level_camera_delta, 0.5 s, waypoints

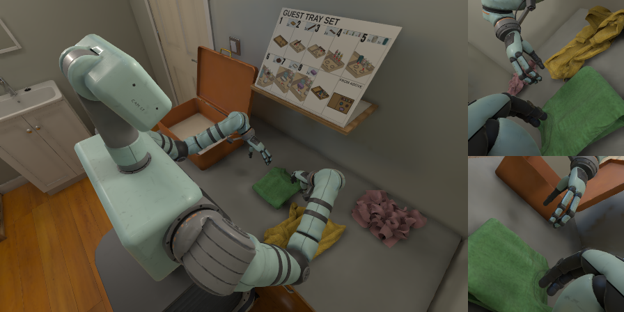R 210 738 522, -4 99 10, -41 -11 91, 41, tips 12 12 105, 18 66 105, 3 67 105. L 64 724 670, 8 100 -6, -82 10 57, 80, tips 12 6 104, 18 -86 105, 4 -88 105. Base. Camera 836, -5 72 69, 100 7 0

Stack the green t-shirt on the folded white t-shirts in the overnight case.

R495515508500496500504t500499500i500502500m500501500 L518522490500502500487t500495500i500508501m500509500 B500500500
